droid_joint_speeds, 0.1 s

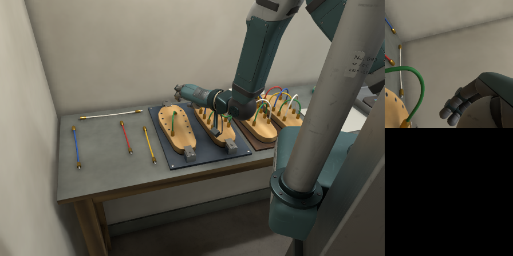R joints -61 46 129 -71 -32, 333 487 102, 59 42 -69, -1 86 51, 22, tips 15 28 124, 21 65 126, 4 66 125. Torso joints 683. Base. Camera -436 279 612, 77 18 -61, 27 -96 6

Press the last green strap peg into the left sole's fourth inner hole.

[-0.02, 0.16, -0.09, -0.16, 0.17, 0.76, 0.000, 0.000, 0.000, 0.000, 0.000, 0.000, 0.000, 0.000, 0.000, -0.001, 0.000, 0.000, 0.00]
